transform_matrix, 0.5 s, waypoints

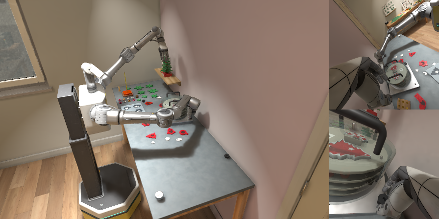R 778 -76 861, -15 11 -98, 60 80 0, 22, tips 14 22 135, 16 75 136, 7 47 80, -11 43 71. L 686 305 1258, 1 0 -100, -4 100 0, 38, tips 14 -24 134, 25 -78 136, 7 -78 136, -11 -78 131. Base. Camera 104 -1409 1845, 27 81 -52, 94 -34 -3
right matrix: -0.786 0.599 -0.152 0.778 0.588 0.801 0.112 -0.076 0.188 -0.001 -0.982 0.861; gripper: 0.022; thumb: 0.014 0.022 0.135; index: 0.016 0.075 0.136; middle: 0.007 0.047 0.080; ring: -0.011 0.043 0.071
left matrix: -0.999 -0.038 0.008 0.686 -0.038 0.999 -0.003 0.305 -0.008 -0.003 -1.000 1.258; gripper: 0.038; thumb: 0.014 -0.024 0.134; index: 0.025 -0.078 0.136; middle: 0.007 -0.078 0.136; ring: -0.011 -0.078 0.131
base: 0.000 0.000 0.000

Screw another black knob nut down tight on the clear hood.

right matrix: -0.908 0.381 -0.176 0.783 0.374 0.925 0.072 -0.085 0.190 -0.001 -0.982 0.859; thumb: 0.014 0.024 0.134; index: 0.017 0.077 0.135; middle: 0.007 0.047 0.079
left matrix: -0.999 -0.038 0.008 0.687 -0.038 0.999 -0.005 0.306 -0.008 -0.005 -1.000 1.257; middle: 0.007 -0.077 0.135
base: 0.000 0.000 0.001
